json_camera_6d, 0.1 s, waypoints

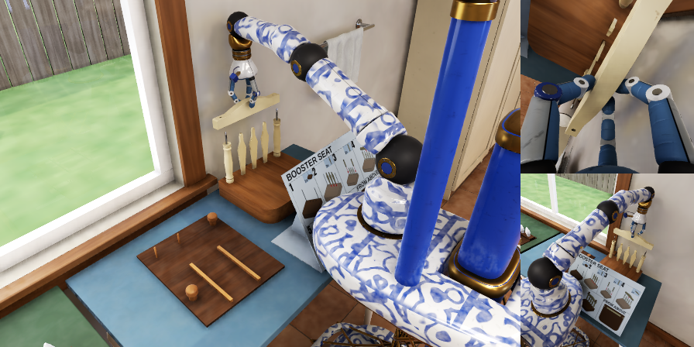R -47 -242 1371, 7 84 53, -69 -35 64, 23, tips 0 -25 147, 14 9 144, -13 9 145. Base. Camera 867, -3 -83 -55
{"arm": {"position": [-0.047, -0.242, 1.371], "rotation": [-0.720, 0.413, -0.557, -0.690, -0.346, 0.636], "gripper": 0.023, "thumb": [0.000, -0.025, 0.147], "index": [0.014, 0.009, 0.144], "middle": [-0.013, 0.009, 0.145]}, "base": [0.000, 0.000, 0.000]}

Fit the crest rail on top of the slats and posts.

{"arm": {"position": [-0.035, -0.233, 1.363], "rotation": [-0.720, 0.413, -0.557, -0.690, -0.347, 0.635], "gripper": 0.007, "thumb": [0.000, -0.008, 0.140], "index": [0.014, -0.001, 0.142], "middle": [-0.014, -0.002, 0.142]}, "base": [0.000, 0.000, 0.000]}
